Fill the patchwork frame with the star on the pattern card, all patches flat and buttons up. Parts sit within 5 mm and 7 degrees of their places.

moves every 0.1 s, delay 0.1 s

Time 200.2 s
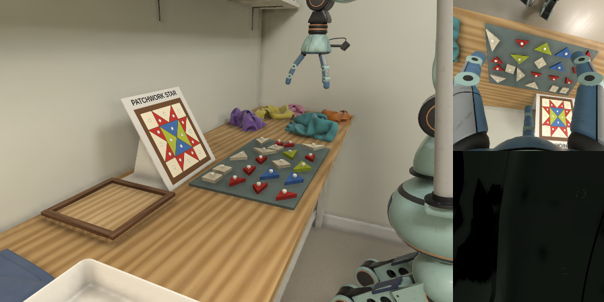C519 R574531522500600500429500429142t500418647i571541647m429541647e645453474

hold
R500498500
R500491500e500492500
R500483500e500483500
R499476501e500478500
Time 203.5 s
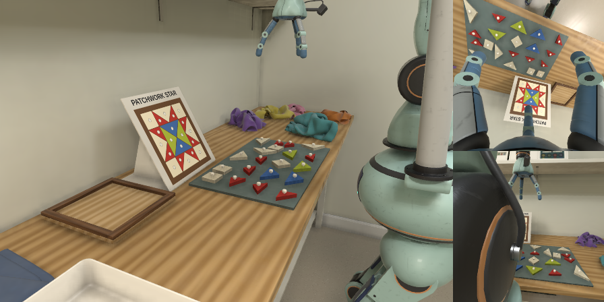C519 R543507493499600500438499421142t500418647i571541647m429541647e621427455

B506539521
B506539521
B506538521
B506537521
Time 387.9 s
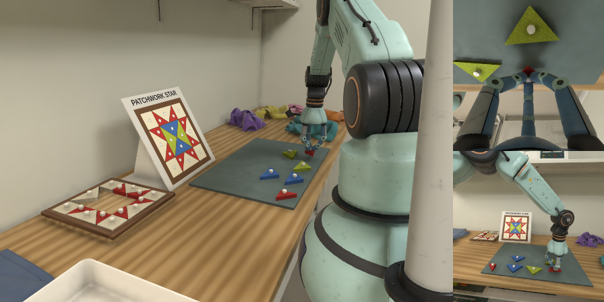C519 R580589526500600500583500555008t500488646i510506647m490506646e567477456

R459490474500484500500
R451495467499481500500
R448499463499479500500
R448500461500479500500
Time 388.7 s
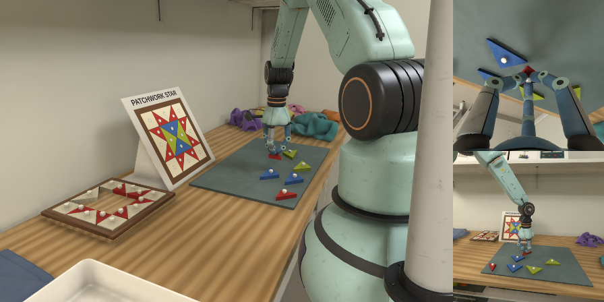C519 R540584499501600501542499591008t500488646i510506647m490506646e545458440

R451500458499479500500
R450500458499479501500
R449500458499478501500
R449500458499478500500
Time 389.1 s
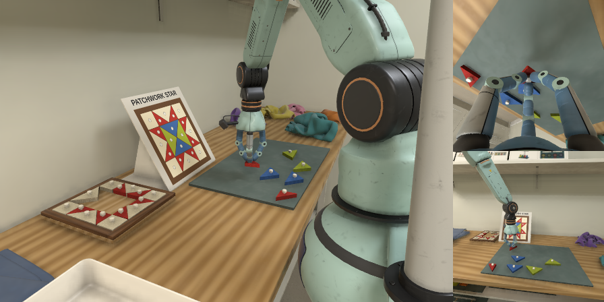C519 R518584481501600501511499599008t500488646i510506647m490506646e533453430

R448500460499479500500
R447500461499479501500
R447500463499479501500
R446500465499479501500
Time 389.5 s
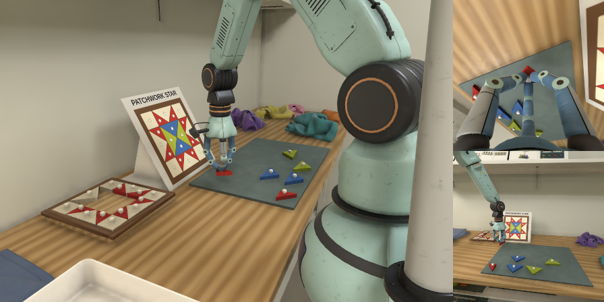C519 R494585464501600501478499598008t500488646i510506647m490506646e522451421

R443500467499478501500i493495496m505496497
R442501469499478500500
R441501473500479500500
R439500476500479501500
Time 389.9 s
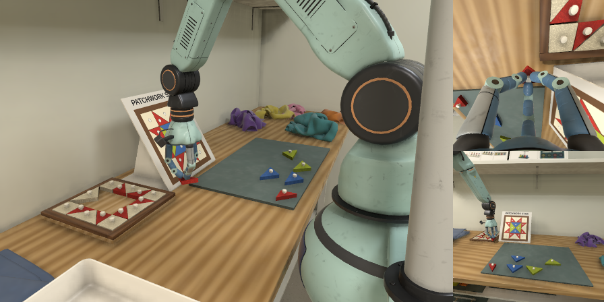C519 R470585449501600500448500585008t500488646i510505646m489506646e511454413

R438500479499479501500
R436500482499478501500
R435501486500478501500
R435501490500479501500
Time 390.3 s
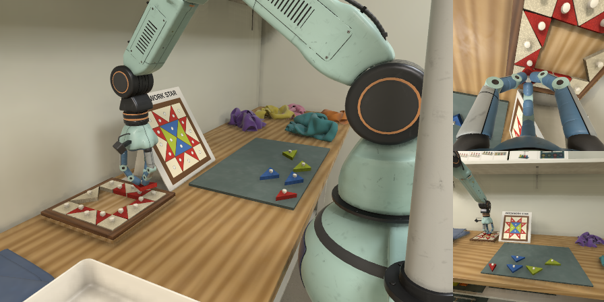C519 R443585441501600500424500564007t500488646i510505646m489505646e498463408

R439501494500480501500
R447503497500483501500
R459507500500487501500
R473512501500491501500
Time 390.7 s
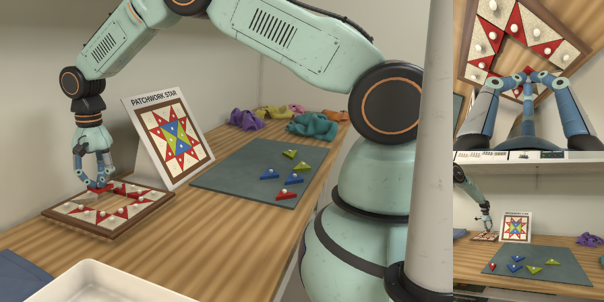C519 R417585438501600500408501539007t500488646i510505646m489505646e485480406

R485511501500495501500
hold
hold
hold
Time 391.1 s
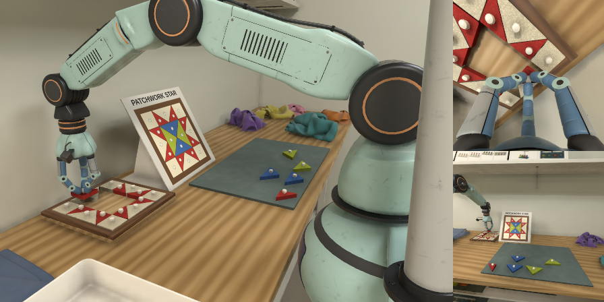C519 R409589438500600500405500531007t500488646i510505646m489505646e481490406

R500500501
R500501500
R500503498500499500500
R500506497500498500500
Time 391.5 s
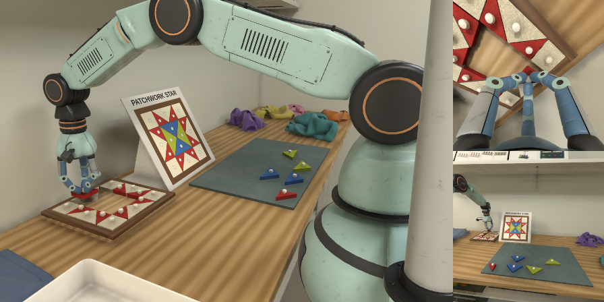C519 R409589438500600500405500531007t500488646i510505646m489505646e481490406

R500508498
R500510499
R499509500
R498507500
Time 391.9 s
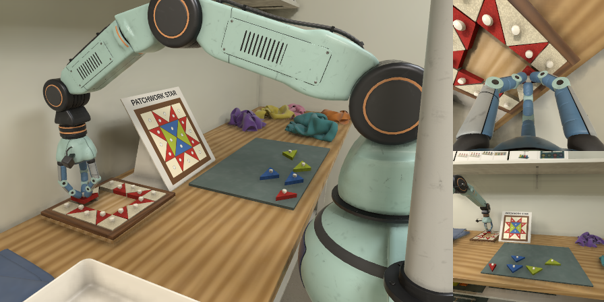C519 R409592437500600500404500529007t500488646i510505646m489505646e481491406

R497505500
R496504500
R497503500
R499503500
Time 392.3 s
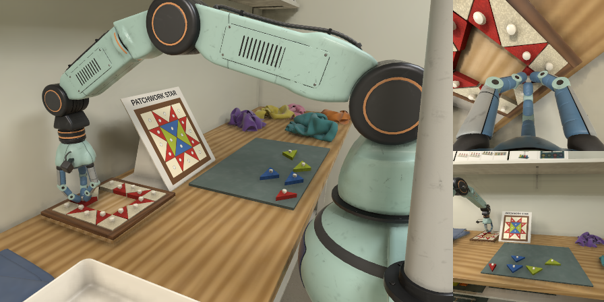C519 R408595437500600500404500529007t500488646i510505646m489505646e480494406

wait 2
Ri496497497m504498498
Rt500501499i498499499m501499499
Rt500499500i501501500m499500500
Rt500496500i503501500m497501500
Rt500495500i504502500m496502500
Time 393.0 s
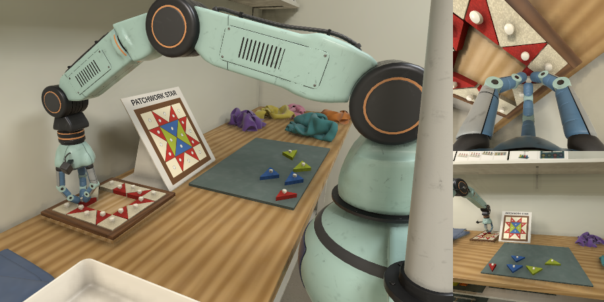C519 R407595437500600500404500529009t500488646i511506646m489506646e479495406

Rt500494500i506503500m494503500
Ri506504500m496503500
hold
R500499500i504503501m500501501
